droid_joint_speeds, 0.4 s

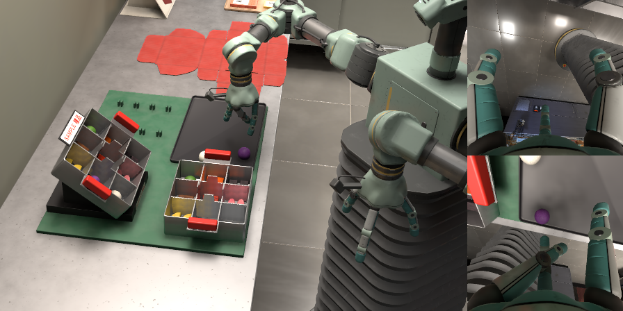R joints 108 97 -110 128 -120 106 -34, 273 -437 110, -4 11 -99, -85 -53 -3, 76, tips 0 34 130, 76 44 146, -16 8 155. L joints 116 48 -90 112 -111 126 -69, 418 233 311, 0 0 -100, 0 -100 0, 142, tips 0 82 147, 71 -41 147, -71 -41 147. Torso joints 401. Base. Camera 1261 944 1259, -46 -66 -59, -84 54 4

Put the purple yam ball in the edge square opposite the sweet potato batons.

[0.14, 0.03, -0.16, 0.01, -0.04, 0.00, 0.01, 0.43, 0.000, 0.000, 0.000, 0.011, 0.007, -0.007, 0.000, 0.000, 0.000, 0.00, 0.00, 0.00, 0.01, 0.00, 0.00, 0.00, 0.00, 0.000, 0.000, 0.000, 0.000, 0.000, 0.000, 0.000, 0.000, 0.000, 0.000, 0.000, 0.000, 0.000]
